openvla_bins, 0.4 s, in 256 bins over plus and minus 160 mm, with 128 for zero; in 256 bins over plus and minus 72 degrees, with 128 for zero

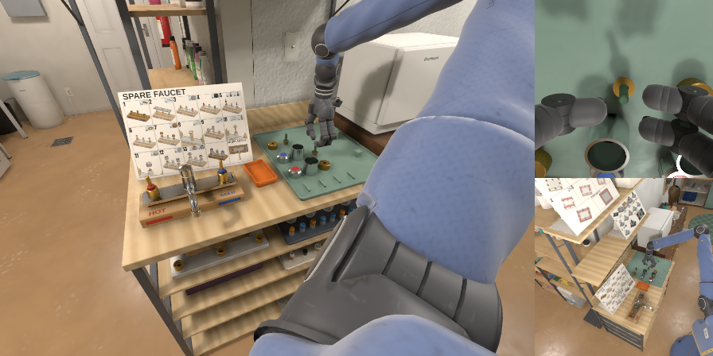R 190 -142 921, -1 79 61, 37 57 -74, 27, tips 0 -26 159, 15 24 160, -15 24 160. Base. Head -56 37. Camera 521, 0 -79 -61

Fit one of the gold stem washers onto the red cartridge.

128 142 139 128 128 128 45 128 128 128 128 128 128 128 128 128 128 128 128 128 128
